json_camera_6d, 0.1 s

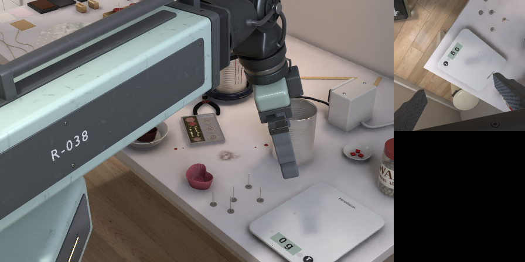R 143 22 970, 28 75 60, 1 -63 78, 110. Camera 1561, -2 -83 -55
{"arm": {"position": [0.143, 0.022, 0.970], "rotation": [-0.961, 0.209, 0.183, 0.011, -0.629, 0.777], "gripper": 0.110}}

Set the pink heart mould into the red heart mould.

{"arm": {"position": [0.129, -0.009, 0.995], "rotation": [-0.915, 0.342, 0.215, -0.066, -0.652, 0.755], "gripper": 0.110}}
